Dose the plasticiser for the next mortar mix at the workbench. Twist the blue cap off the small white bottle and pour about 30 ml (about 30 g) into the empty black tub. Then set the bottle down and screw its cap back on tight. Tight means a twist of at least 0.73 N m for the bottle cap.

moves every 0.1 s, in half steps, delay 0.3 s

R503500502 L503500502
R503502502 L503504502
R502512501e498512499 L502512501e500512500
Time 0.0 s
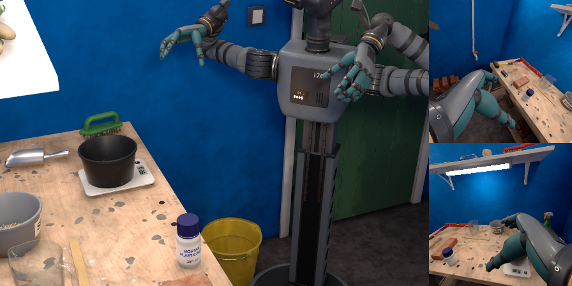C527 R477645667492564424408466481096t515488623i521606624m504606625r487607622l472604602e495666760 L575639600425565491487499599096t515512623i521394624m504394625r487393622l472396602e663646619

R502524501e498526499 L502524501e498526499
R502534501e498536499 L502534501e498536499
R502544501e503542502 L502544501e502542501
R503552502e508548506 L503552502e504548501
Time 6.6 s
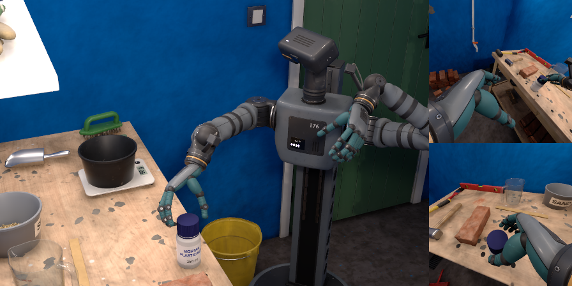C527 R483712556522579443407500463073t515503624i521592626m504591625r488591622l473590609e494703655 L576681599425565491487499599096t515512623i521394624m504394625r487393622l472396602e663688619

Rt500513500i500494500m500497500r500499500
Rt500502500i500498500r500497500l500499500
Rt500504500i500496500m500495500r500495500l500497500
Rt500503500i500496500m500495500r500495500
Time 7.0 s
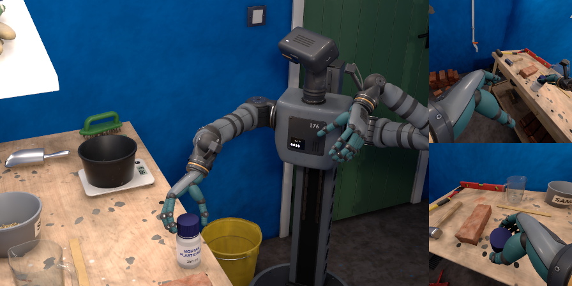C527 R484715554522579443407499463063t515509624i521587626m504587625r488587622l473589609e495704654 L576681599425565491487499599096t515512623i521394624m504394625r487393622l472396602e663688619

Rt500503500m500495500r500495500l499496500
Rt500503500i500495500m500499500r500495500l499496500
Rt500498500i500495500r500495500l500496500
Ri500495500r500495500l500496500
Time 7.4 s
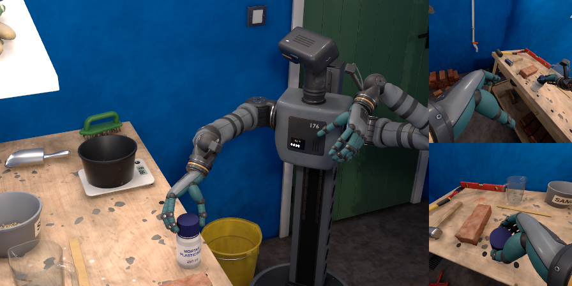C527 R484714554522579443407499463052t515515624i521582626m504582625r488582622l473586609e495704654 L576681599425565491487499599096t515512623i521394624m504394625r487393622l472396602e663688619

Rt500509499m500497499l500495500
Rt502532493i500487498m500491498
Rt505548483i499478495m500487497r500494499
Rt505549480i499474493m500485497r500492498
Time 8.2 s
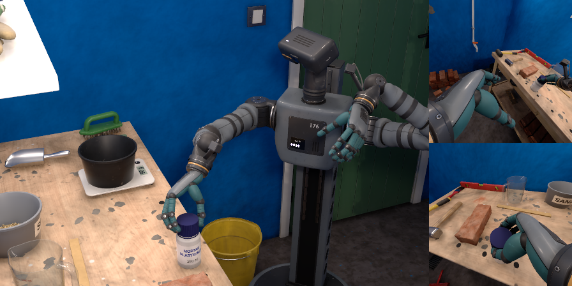C527 R484714554522579443407499463046t516519624i521578626m503581625r487577622l472577609e495704654 L576681599425565491487499599096t515512623i521394624m504394625r487393622l472396602e663688619

R500496503 L498500503t500498501i500502501m500503500r500503500l500502501
R500484507t502546481i499473493r502493499 L485504504499502504500t500496501i500505501m500505500r500505500l500503502
R498470516498504499500t500539486i499477494m500485497r502494499 L467512501498504509500t500496501m500505500r500505500
R494466535500512500500t500538487i499478495 L447518501497506515500t500495501i500505500m500505500r500505500
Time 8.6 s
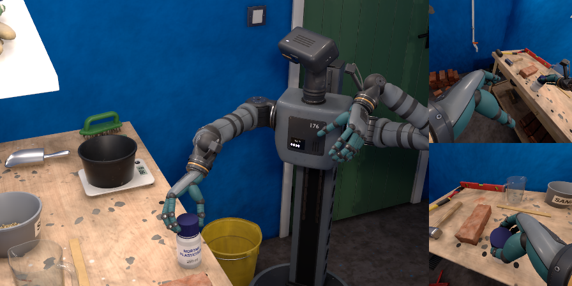C527 R484714554522579443407499463045t517519624i521578626m504581625r487576621l472574609e495704654 L576681599425565491487499599096t515512623i521394624m504394625r487393622l472396602e663688619

R489468552500518500500 L430524501497508520500t500493502i500503501m500501500l500503502
R486480567500524500500t501543484i499476494m501484497 L417528501498510523500t500481503i500509502m500504501
R485492574500528500500t502547480i498473493m501483496r501493499e467506531 L410530501497510525500t500497500i500503500m500501500
R486498577501528498500t503549479i498472492m501482496r501492499e470506530 L407532498497510525500t500489501i500507501m500505500
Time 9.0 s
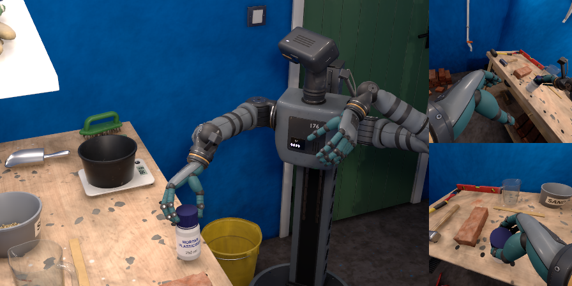C527 R483709559519579442405499469046t516518624i522577626m503581625r487576621l472574609e494703655 L566684599419558493491499600091t515506624i521401625m504400625r488400622l472399604e661690617

R486500577503528500500e474504528 L407532498497510525500t501481500i500511501m500507500
R486500577502528501500 L410532498495510526500t500508498i500495499m500499500
R486500577500528500500 L410532498495510526500
R486500577501528498500 L408534497495510526500
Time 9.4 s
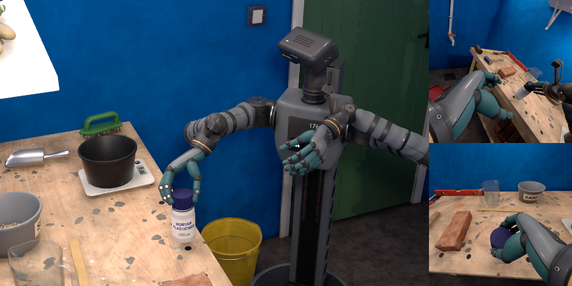C527 R479707574506579439401500489046t516519624i521577625m504581625r487576622l472574609e487704662 L546691598410543499499500600074t515495626i521408627m504403625r488401622l472401605e650695610

R487502572503528500500 L408534497495510526500e425562487
R489516562503524500500e486508522 L409532495497510525500e425564494
R492528548500518500500t502549478e484508525 L409532495497508525500e420580504
R496530529500512500500e487506521 L409534495497508525500e413604520
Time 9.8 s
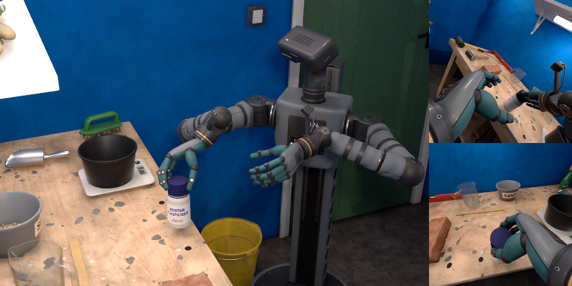C527 R475707591493579439401499511046t516519624i521577625m504581625r487576622l472574609e481706669 L525697598403524506507504600087t515504624i521402625m504402626r488401622l472401605e636706604

R499526514e495504511 L412540495497508525500e415606534
R502514507e498502503 L424554496497506520500e426598547
L436568500499504514500e438588554
R503502502503500500500 L453576503e454572553
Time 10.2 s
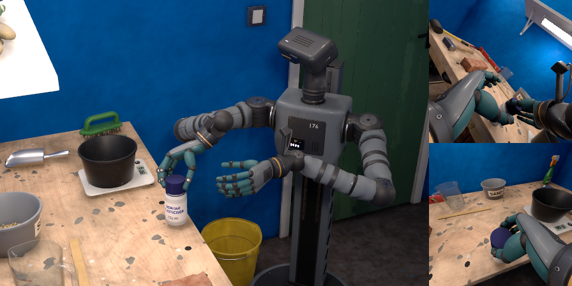C527 R473713599486579440403499523046t516519624i521577625m504581625r487577622l472574609e478707674 L503704597401506514514509599088t515505624i521402625m504402626r488401622l472401605e618723605

L468574504e468554544
L479556502
Rt501548479r502491498 L488538503
L496518502
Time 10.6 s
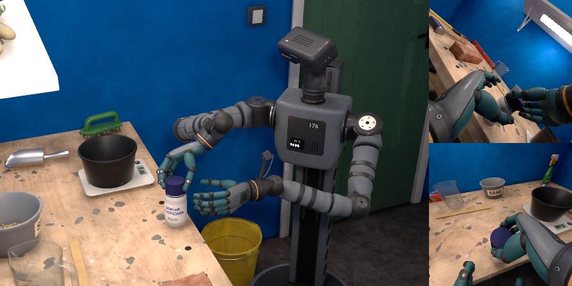C527 R473714600485579441403499523045t516519624i521577625m504581625r487577622l472574609e478707675 L490719598401498517517511598088t515505624i521402625m504402626r488401622l472401605e605742615

hold
R504502501
hold
hold
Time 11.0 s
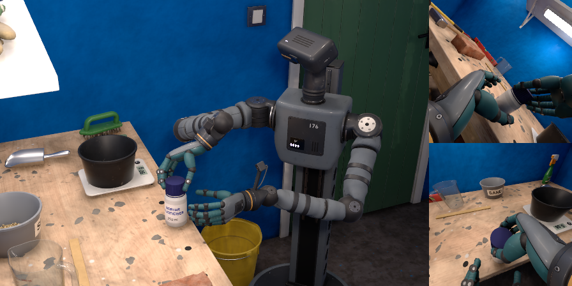C527 R473714600486579441403499523045t516519624i521577625m504581625r487576622l472574609e478707675 L487726598401498516516511598088t515505624i521402625m504402626r488401622l472401605e602748620

hold
L504498501
L504496501
L504496501
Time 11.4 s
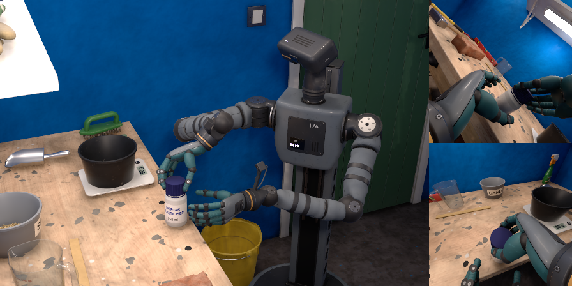C527 R473714600485579441403499523046t516519624i521577625m504581625r487576622l472574609e478707675 L487726598401498516516511598088t515505624i521402625m504402626r488401622l472401605e602748620

hold
hold
R501502498503500500500
R500502497506500499500t500538487i499478495m501486497r501493499
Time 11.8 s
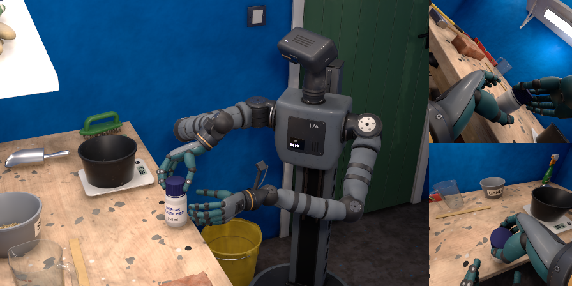C527 R473714599485579441403499523046t516519624i521577625m504581625r487576622l472574609e478707675 L487725598401498516516511598088t515505624i521402625m504402626r488401622l472401605e602748620

R499502494507500498500t499514497i500493499m500495499r500498500
R499502494508500496500t500499500i500501500m500501500r500501500l500501500
Rt500499500r500502500l500502500
Rt500499500i500502500m500502500r500502500l500503500e501492498
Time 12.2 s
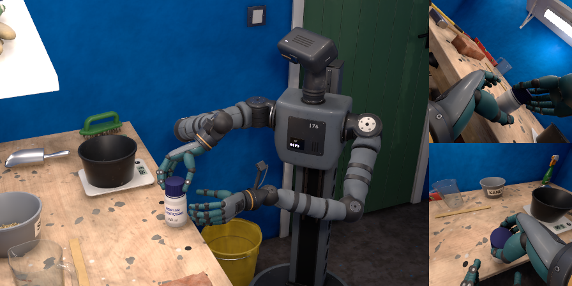C527 R472714599486581443403499523046t516518624i521577625m504581625r487576622l472574609e478707674 L488725598401498516516511598088t515505624i521402625m504402626r488401622l472401605e602748620

R502500501502500501500t500499500i500502500m500503500r500503500l500503500
Rt499495500i500506500m500506500r500506500l500507500e500488500
R503498500506500499500t499487499i500510500m500510500r500510500l500512500
R503496500512500497500t498482499i500514500m500514500r500514500l500514498e508474489 L502498501
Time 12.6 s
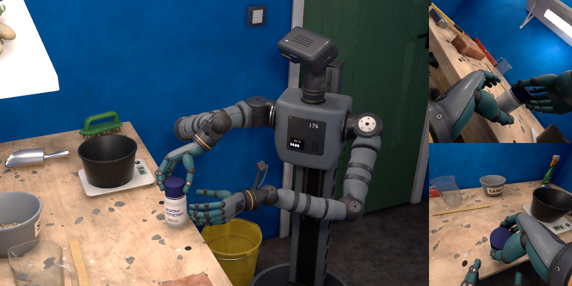C527 R472715598487583445403500523051t516515624i521580626m504583625r487578622l472577610e479706673 L487725598401498516516511598088t515505624i521402625m504402626r488401622l472401605e602748620

R504494498521500495500t499489500i500509500m500509500r501509500l501510498 L490500503
R501492498526500495500t500497501i500503500m500503500l501505498e519462477 L476500505
R501494498530500493500i500499500m500498500e525458473 L464500506499498502500
R501492498530500493500t500502500m500496500e530460470 L455502507t500496500i500503500m500502500r500503500e451488516
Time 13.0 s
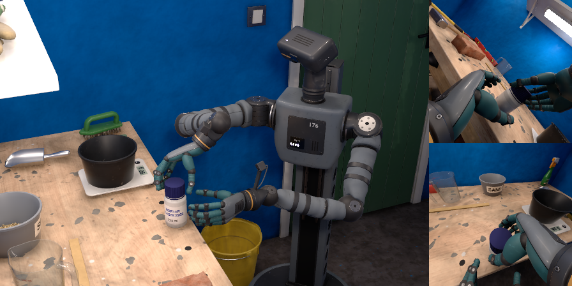C527 R472715598488587451403500523078t515501624i521592626m504595626r487591622l472590609e479702673 L487726598401498516516511598088t515505624i521402625m504402626r488401622l472401605e602748621

R502492497532500494500m500496500e534458468 L451504506500498500500t500494500i500509500m500508500r500508500l501505502e451478513
R502494497532500494500e540460465 L451502506500496500500t500494500i500510500m500511500r500511500l501508503e449474515
R501494498530500493500 L454504506t500494500i500505500m500505500r500505500e450474518
R501494498528500493500e546474464 L455502507t500494500i500503500m500504500r500504500l500505502e450472520
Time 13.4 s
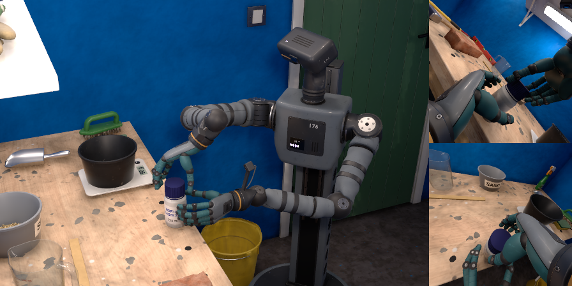C527 R472714598493596473403500523078t515501625i521593626m504594626r488593622l473593608e484693667 L478726599401498515515511598085t515503624i521404625m504402625r488402622l472401605e594747623

R501496498521500495500 L464502506500498500500t500487500i500506500l500502501e457472518
R503496500514500498500 L474500505t500498500i500502500e468476514
L488500503
hold
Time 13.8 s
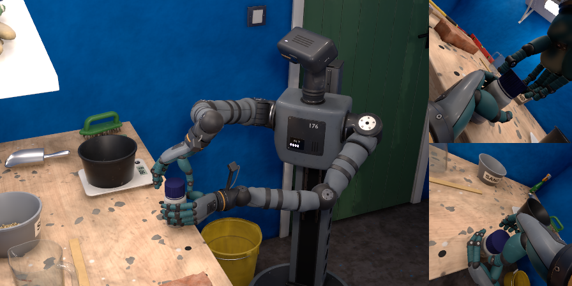C527 R471713598499600495403500523077t515501624i521593626m504592626r488593622l473593608e493686660 L466727600401497514514511598069t515495624i521412625m504411626r488411622l473409609e583741627

R502500504
Lt500497500i500503500m500503500r500503500l500502500
Lt500495500i500505500m500505500r500505500l500501500
Lt500495500m500505500r500505500
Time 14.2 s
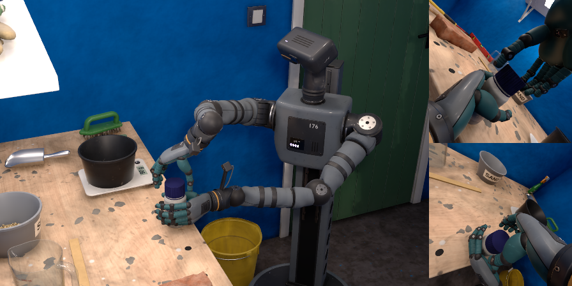C527 R471713598500600500403500523077t515501624i521593626m504592626r488593622l473593608e497684657 L463728600401498513513511599066t515494624i521413625m504412626r488412622l473410609e579738629

Lt500495500i500505500m500505500r500505500
Lt500496500i500505500m500505500r500505500
Lt500496500i500505500m500505500r500505500
Lt500496500i500505500m500505500r500505500
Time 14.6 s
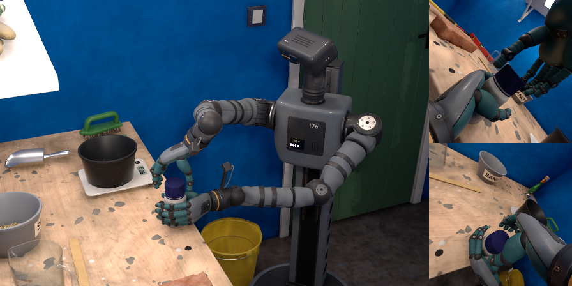C527 R471713598500600500403500523077t515501624i521593626m504592626r488593622l473593608e497684657 L463728600401498513513511599057t515489624i521418625m504417626r488417622l473411609e579738629

Lt500496500i500499500m500505500r500505500
Lt500496500m500506500r500505500
Lt500496500m500506500r500505500
Lt500501500m500506500r500505500
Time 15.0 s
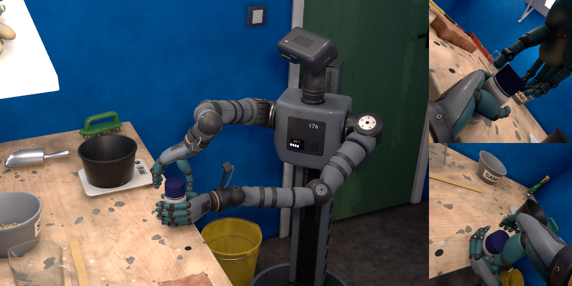C527 R471713598500600500403500523077t515501624i521593626m504592626r488593622l473593608e497684657 L464728600401498513513511599046t515484624i521423625m504423626r488423622l473411609e579738629

Lm500506500r500505500
Lm500506500r500505500
Lm500506500r500505500
Lm500506500r500505500
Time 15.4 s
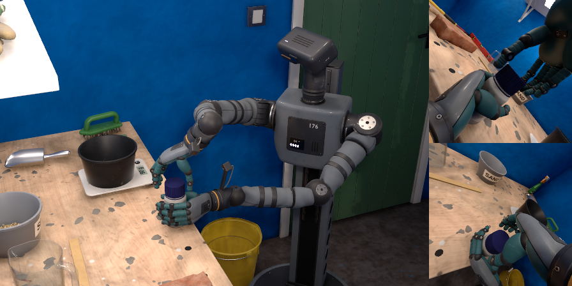C527 R471713598500600500403500523077t515501624i521593626m504592626r488593622l473593608e497684657 L464728600401498513513511599042t515482624i521421625m504430626r488429622l473411609e579738629

Lm500506500r500505500
Lm500506500r500505500
Lm500506500r500505500
Lm500506499r500505500
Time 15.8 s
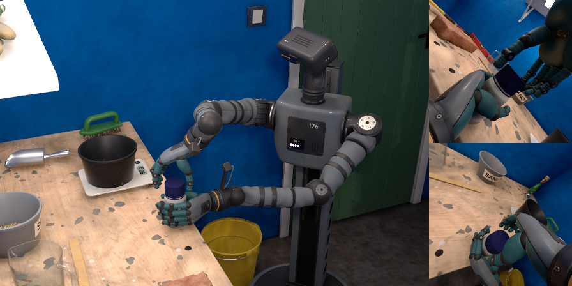C527 R471713598500600500403500523077t515501624i521593626m504592626r488593622l473593608e497684657 L464728600401498513513511599040t515484624i521421625m504438626r488435622l473411609e579738629

Lm500506499r500505500
Lt500490499i500505500m500503499r500497500l500502500
Lt502470493i500515498m500506497l500503501
Lt504454482i499524494m501510493l500504501
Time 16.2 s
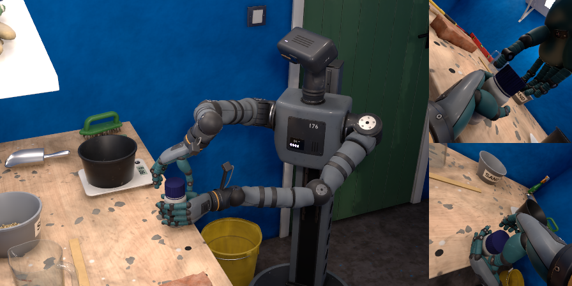C527 R471713598500600500403500523077t515501624i521593626m504592626r488593622l473593608e497684657 L463728600401498513513511599036t515484624i521421625m504445626r488441622l472411609e579738629

Lt505455480i499523493m501514491
Lt504460482i499517495m501515492
Lt503463485i500512498
Lt503463484m500513494l500501500
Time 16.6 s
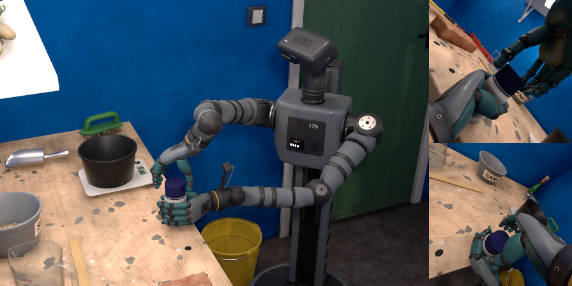C527 R471713598500600500403500523077t515501624i521593626m504592626r488593622l473593608e497684657 L463728600401498513513511599021t516474622i521430624m504446624r488438622l472414610e579738629

Lm502511495
hold
hold
hold
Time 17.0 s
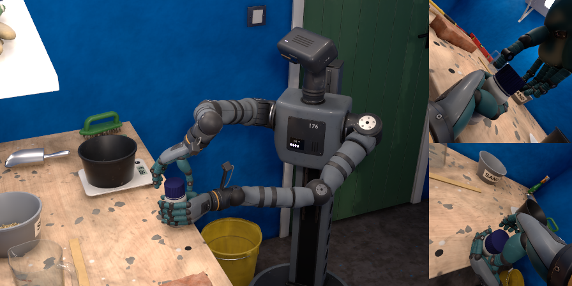C527 R471713598500600500403500523077t515501624i521593626m504592626r488593622l473593608e497684657 L463728600401497513513511599018t516473622i520433623m503448622r487438622l473416610e579738629

R506500502
hold
hold
hold
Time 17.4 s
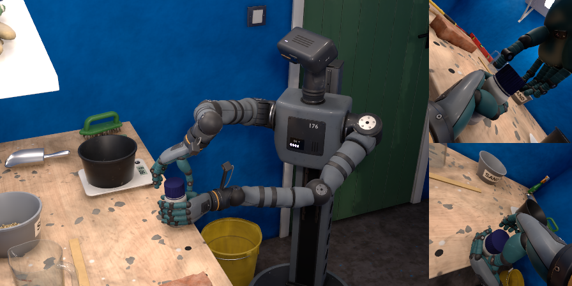C527 R471713598500600499403500523077t515501624i521593626m504592626r488593622l473593608e497684657 L463728600401497513513511599018t516473622i520433623m502449622r487438622l473416610e579738629

R506506502 L506500502
R506512502t500503500i500498500m500497500r500498500l500497501e501500498 L506500502499500502500t502461484m503510496l499499500
R506514502t500505500i500496500m500495500r500496500l500496501e500498500
R506512502t500505500e500500497 L504500501
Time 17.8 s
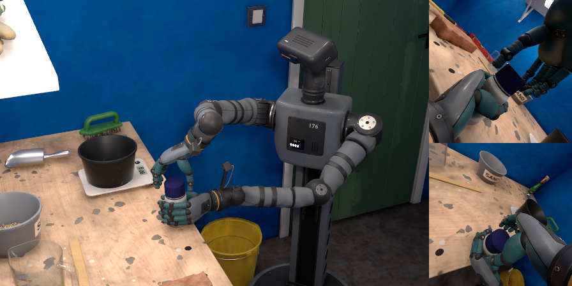C527 R472713598500600500403500523077t515501624i521593626m504592626r488593622l473593608e497685657 L463728600401497513513511599018t516473622i520433623m502449622r487438622l473416610e579738629

Rt500504500i500496500m500496500r500496500l499500500 L504500501
R503502502t500504500i500499500m500499500
Rt501516499i500493500m500496499
Rt500503500i500497500m500497500r500497500l499500499
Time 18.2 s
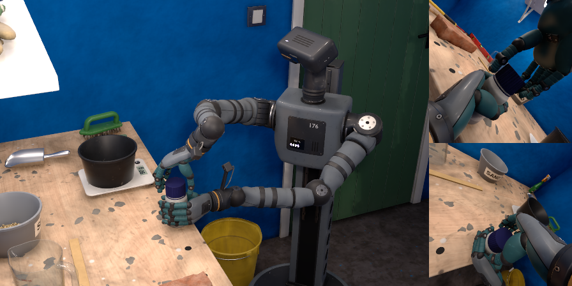C527 R473716598500600500403500523068t515505624i521589626m504588626r488589622l474586610e496684658 L464728600401497513513512598018t516473622i521433623m503448623r488437622l472415610e579739629

Rt500504500i500496500m500495500r500496500l500500499
Rt499498500i500496499m500495500r500496500l500500499
Rt500499500i500496500m500495500r500495500l499502498
Ri500495500m500495500r500495500l499503498 Lt501462484l501500500
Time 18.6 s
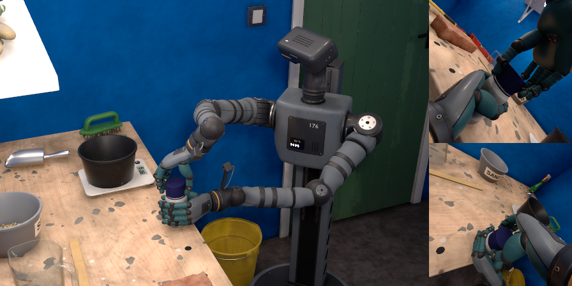C527 R473716598500600499403500523056t516514624i521584626m504584625r488586622l473585611e496685658 L464728600401497513513512598018t516473622i521433623m503448623r488437622l472415610e579739630

Rt500499500i500495500m501500500r500495500
Ri500495500m500501500r499495500l500498499
Rt500502500i500499500m500499500r499494500l500494500
Rt501522497i499489499m500493499l500491500
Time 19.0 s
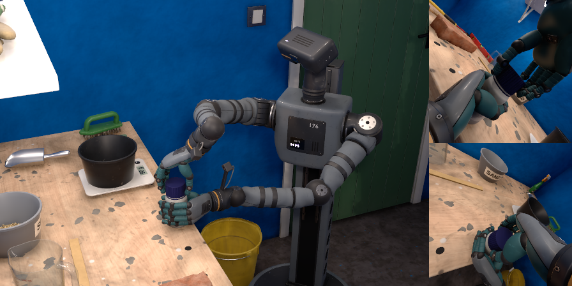C527 R472716598500600500403500523052t515512624i521579625m504580625r488580622l473585609e496685658 L464728600401497513513512598018t516473622i521433623m503448623r488437622l472414610e579739629

Rt503541489i499479495m500488497
Rt505550481i499472492m500484496
Rt505547481
Rt505548480i499469491m501481495r500497500l500497500 Lt501462484i499512498l500499500
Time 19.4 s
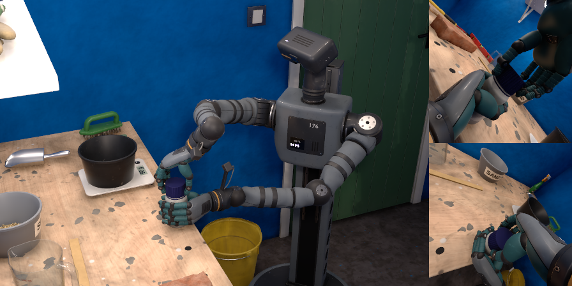C527 R472716598500600500403500523048t515515624i521578626m504580625r487574622l473578609e496685658 L464728600401497513513511599018t516473622i521433623m503448623r488437622l473414610e579739629

hold
Rt504548480m501480495r501492498
Rr501492498
hold
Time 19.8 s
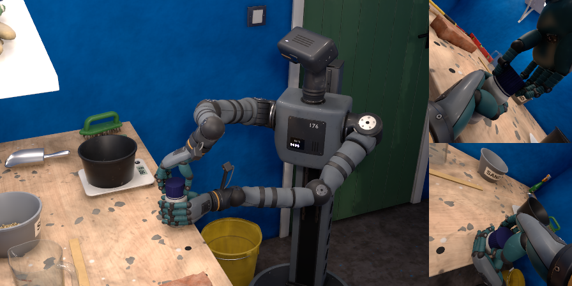C527 R473716598500600499403500523046t516518624i521578625m503580625r487573622l473574609e496685658 L464728600401497513513512598018t516473622i521433623m503448623r488437622l472413609e579739630

hold
R500500503
hold
Lt500463485l500499500
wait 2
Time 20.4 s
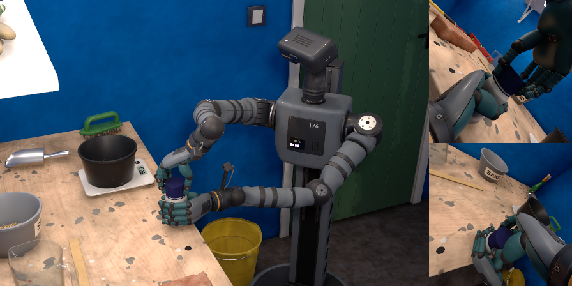C527 R472716598500600499403500523046t516517624i521577625m503579626r487571622l473573609e496685658 L464728600401497513513512598018t516473622i520432623m503448623r488437622l472413609e579739629

R503498502502486501500 L504500501499502502500
R503498502502472501500e482490521 L504500501499504502500i500512498m502510496l501500500
R503500502500458500500t501549479r501497499 L506500502500508500500
R504498501500444500500i500469491m502483495r500501500 L506500505500512500500
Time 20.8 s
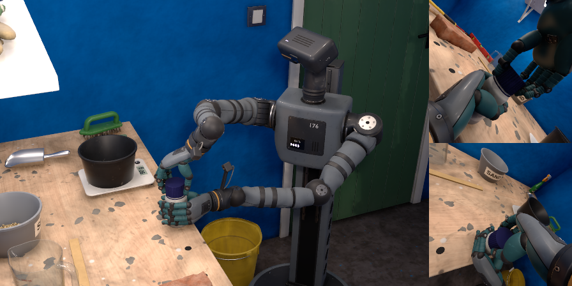C527 R472716598500600500402500522046t516517624i521577625m503579626r487571622l473573609e496685658 L464728600401497514513512598018t515473622i520433623m503448623r488437622l472410609e579739630

R504498501499430502500t494549479r500505501 L506498505499516502500m500510496l499500500
R506498499499420502500t489549479i501468491r500504501e455508558 L507498508499520502500l500499500
R508498499500410500500t482547480r500496499 L507498510499522502500
R509498502500404500500t479544480i502469490m503485495r501493498 L508500506500524500500i499511498l500501500
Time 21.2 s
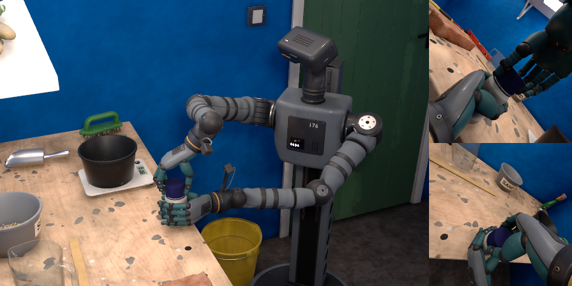C527 R472716598500600500401500488043t530518624i519578625m501575625r488569621l473573609e489683665 L464728600402497519518511598018t516473622i521433623m505447624r488437622l473409609e579739629

R506498505500402500500t479544479i502468489m503480494r501493498l500499500 L509500504500524500500l501500500
R504498508500404500500t490540480i500471491m502479495r502493498l500493500 L511502498502522501500
R499496512500406500500t493535482i499480494m501478494r502489497l500491500 L516502492504522501500i500509498l500501500
R495496514500408500500t495523487i498486495m501481495r501493498l500491500 L519502487504520501500l499500500e503490490
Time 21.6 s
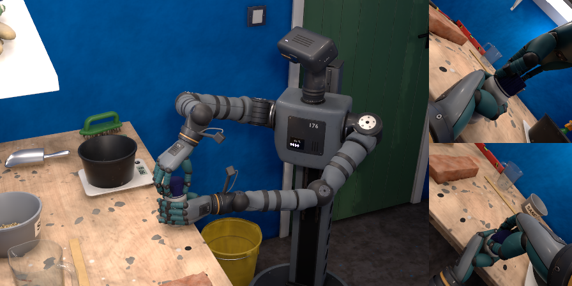C527 R473716597500600500429500430024t531533621i521568624m503575625r486571622l473573609e480686678 L463728603405498532532513594018t514474622i521434623m504448623r488437622l472408608e580738628

R495498511503410500500t494519489i498483493m501483494r501494499l500494500 L521502485505518504500l499499500e500486490
R493502510503412500500t493518489i498482493m502484495r500496500l500495500 L519502484505518504500l499505502e495484494
R493502510501418498500i500481492m502484495l500495500 L519504484505518504500t503463485l499501500e491484498
R492504511501432498500t493509496i503480492m501487496r500497500l500496500 L519502484505514504500t507460482i500514496m501509495l500503501e490486500
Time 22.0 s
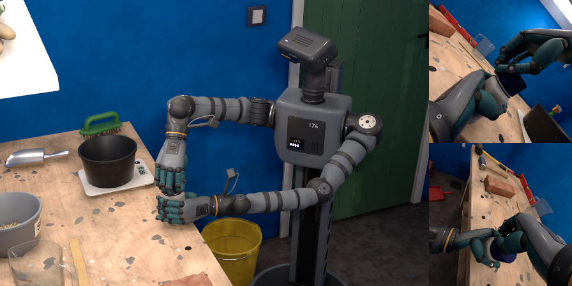C527 R474716598499600500490499400000t529554614i521556622m503564624r488565620l472564609e475692684 L463727605411499546546513588017t513473622i521434623m504448623r488437622l473406607e579736627

R493506512501460498500i503479491m500488495r500497499l500496500 L519502484508506503500l500504501e496492499
R495506514501486498500t493506497i503478490m500488495r500497499l500496500
R495506514t493507495i502476489m501488495r500497500l500496500
Rt492508495m501488495 Li500511498m500506498
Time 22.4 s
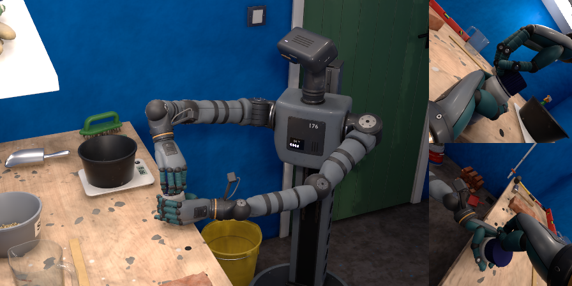C527 R474715598499600499544500410000t528566609i517555623m504556623r488561620l472558609e478693677 L464728606418500557556514582016t515473622i521435622m504449622r488437622l472407608e578732626

Rt493507496i501477489
Rt491494504i501488495m500499498r500507501l499507502
Rt488464514i501514502m500515501r500521502l497522503 L518502479t503460482i500512497
Rt486441515i501530502m500528502r500527502l500528501 L520502480
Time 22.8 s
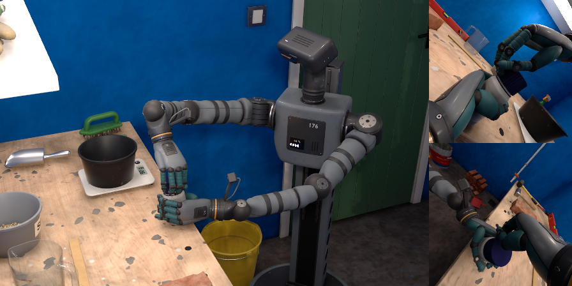C527 R474715598500600499547499412000t530566610i519554624m504555624r488558620l472554609e479692676 L464728607418499557556514581016t517474622i521435622m504450622r488437622l473410609e578732626

Rt485439514m500527502l502523499 L521502478510498500500t504460482m501507496l500502501
R487516511t484435507i502523500m500520500r500514500l502516497 L527502473514498498500
R481520513504506501500t486435498m500511499r500507499l502509498 L533504465518496496500e529498471
R478524516503530500500t486438495l501507498 L531504461517490500500e528504476
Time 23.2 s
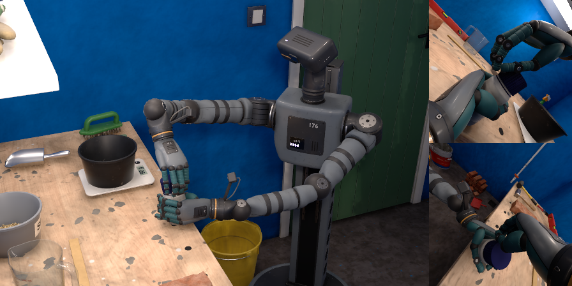C527 R475713598500600498547498412008t525551618i519573626m504574626r488580622l470578612e479692676 L464728607418500557557514581017t516474622i521435622m503450622r488437622l473410609e578732626

R503500502500500500500t488446493m500502500 L504498501500500500500e495500504
R501498506i500501500 L504498501e491502508
Rt488468492 L514496495
Rt486482495 Lt502461483i500516496
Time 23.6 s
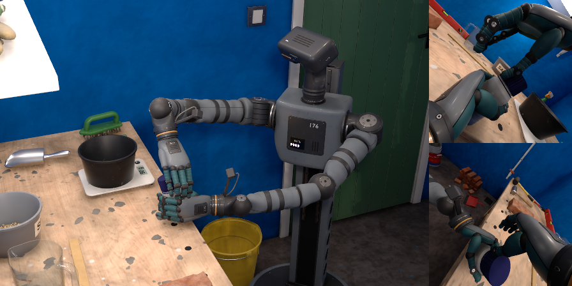C527 R477713596499600500539500408052t520522626i521588625m504589625r488590621l473591609e479691676 L464728609418506557557513581018t516474622i520433623m503450622r488437622l473410609e580730623

Rt484487496
Rt484490496
Rt483493496
Rt482494497
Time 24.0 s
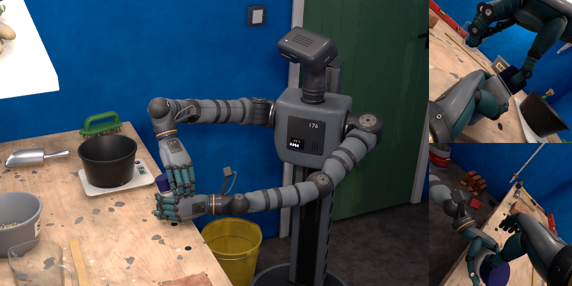C527 R478712596500600499546499411075t524499623i521589625m504589625r488590621l473592608e480691674 L463728610419507558559512580017t518473621i520432623m503449622r488437622l473411609e579728623

R498504506t480493497 L514496495
R503500502t480492497
R508490499t480492497
R511478498499498502500t481492497 Lt500462484m502508497l501501500
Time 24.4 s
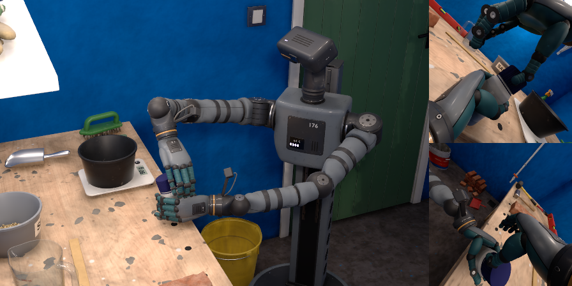C527 R478712596500600499546499411071t523503622i521589625m504589625r488590621l473592608e480691674 L463728610419506559559511580017t519472621i520432623m503449622r488437622l472411609e579729623

R505464504500506503500t482493497
R492458507502516501500
R471468513502526501500 Lt499462483m500510495l500501500
R457482518500534500500t501501501
